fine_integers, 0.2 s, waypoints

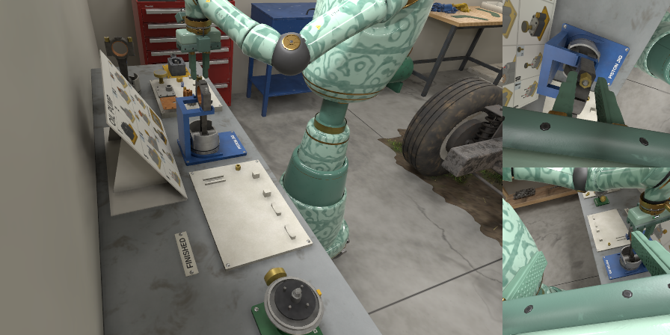R 365 -49 450, -17 90 -40, 98 21 6, 110. L 500 171 230, 0 1 -100, -92 -39 -1, 24. Base. Camera 460 1061 612, -12 -77 -63, -99 9 8
36481,-4886,45005,-12878,-16592,-9136,11000,49981,17102,23015,-26123,17326,21,2438,0,0,0

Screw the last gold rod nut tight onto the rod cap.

36469,-4865,45014,-12878,-16598,-9140,11000,50003,17130,23035,-26120,17329,18,2438,1,-6,-1
